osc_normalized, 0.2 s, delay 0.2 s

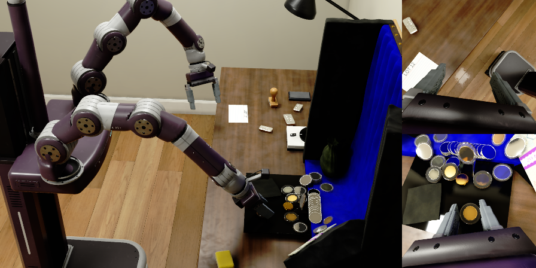R 685 -174 46, 59 23 -78, 36 -93 0, 43. L 458 314 113, 22 -38 -90, -87 -49 -1, 94. Camera 616 -1514 1285, -8 81 -58, 100 9 -1

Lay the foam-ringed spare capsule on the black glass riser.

[-0.005, 0.004, -0.007, 0.000, 0.000, 0.000, 0.26, 0.000, 0.000, 0.000, 0.000, 0.000, 0.000, -1.00]
